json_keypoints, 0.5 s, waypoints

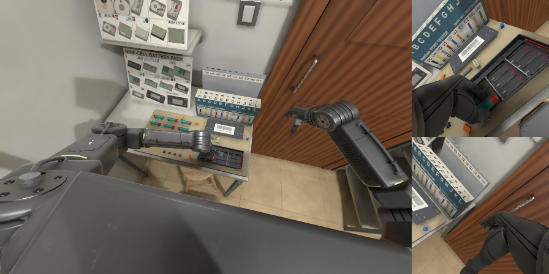R 527 -264 215, 0 0 -100, 99 14 0, 81, tips 13 -10 103, 18 89 104, 3 89 105, -11 90 102, -24 88 86. L 373 65 57, -34 1 -94, -94 3 34, 13, tips 12 -25 104, 19 -51 105, 5 -52 105, -8 -34 48, -18 -34 43. Base. Head 12 60. Camera 119 13 695, 49 11 -87, 21 -98 0
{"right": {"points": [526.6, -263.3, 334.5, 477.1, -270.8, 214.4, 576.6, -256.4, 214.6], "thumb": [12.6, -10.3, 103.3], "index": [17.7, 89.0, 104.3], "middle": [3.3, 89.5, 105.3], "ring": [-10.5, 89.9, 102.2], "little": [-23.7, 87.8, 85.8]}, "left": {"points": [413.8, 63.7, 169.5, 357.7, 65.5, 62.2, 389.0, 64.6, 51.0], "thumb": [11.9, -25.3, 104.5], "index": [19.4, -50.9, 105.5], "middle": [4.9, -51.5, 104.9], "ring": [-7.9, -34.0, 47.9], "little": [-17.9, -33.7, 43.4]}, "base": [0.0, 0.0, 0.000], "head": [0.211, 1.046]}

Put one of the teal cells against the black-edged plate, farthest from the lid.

{"right": {"points": [526.7, -263.2, 334.4, 477.1, -270.7, 214.4, 576.7, -256.4, 214.5]}, "left": {"points": [417.8, 63.3, 161.4, 367.4, 64.0, 52.0, 386.3, 63.7, 45.1], "thumb": [13.5, -39.1, 100.5], "index": [18.3, -43.1, 102.8], "middle": [4.7, -46.5, 102.8], "ring": [-8.8, -35.0, 46.9], "little": [-17.9, -34.6, 43.4]}}
